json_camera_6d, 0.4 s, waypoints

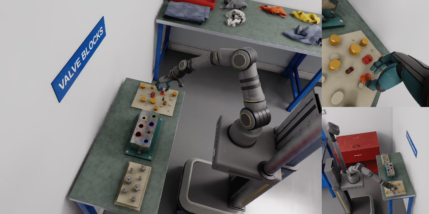R 11 -103 1317, -8 62 78, -99 -17 2, 25, tips 12 21 104, 20 58 105, 5 58 106. Base. Camera 1018, 9 -61 -78
{"arm": {"position": [0.011, -0.103, 1.317], "rotation": [-0.144, 0.769, -0.623, -0.986, -0.165, 0.025], "gripper": 0.025, "thumb": [0.012, 0.021, 0.104], "index": [0.020, 0.058, 0.105], "middle": [0.005, 0.058, 0.106]}, "base": [0.000, 0.000, 0.000]}

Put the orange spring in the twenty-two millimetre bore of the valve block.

{"arm": {"position": [0.009, -0.092, 1.330], "rotation": [-0.144, 0.769, -0.622, -0.986, -0.165, 0.025], "gripper": 0.014, "thumb": [0.013, 0.026, 0.104], "index": [0.020, 0.052, 0.105], "middle": [0.005, 0.051, 0.106]}, "base": [0.000, 0.000, 0.001]}
